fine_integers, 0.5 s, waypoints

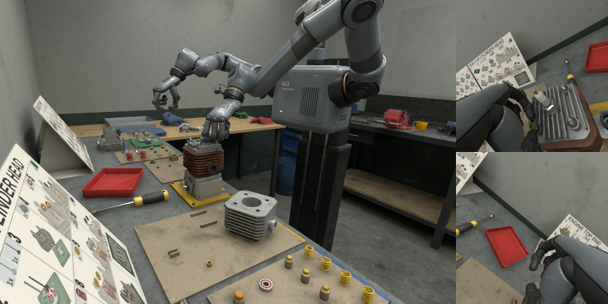R 529 -329 236, -1 0 -100, 100 -10 -1, 9, tips 17 28 107, 26 64 109, 6 43 74, -13 40 67. L 519 -8 178, 0 0 -100, -95 -32 0, 7, tips 17 -30 108, 25 -63 109, 6 -43 75, -13 -40 66. Base. Camera 977 584 379, -62 -73 -29, -77 64 4
52873,-32860,23578,-23252,-21062,45,910,1743,2829,10727,2556,6450,10873,560,4328,7444,-1310,4022,6662,51910,-758,17808,-25473,18353,64,669,1695,-2986,10753,2537,-6274,10944,560,-4336,7457,-1310,-4005,6626,0,0,0

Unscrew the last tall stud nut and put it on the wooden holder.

52864,-32747,23619,-23258,-21071,57,911,1752,2742,10729,2565,6444,10877,560,4349,7409,-1320,4021,6609,51901,-624,17813,-25500,18339,49,62,1691,-3036,10763,2397,-5329,10876,560,-4416,7389,-1332,-4018,6566,-1,-1,-1
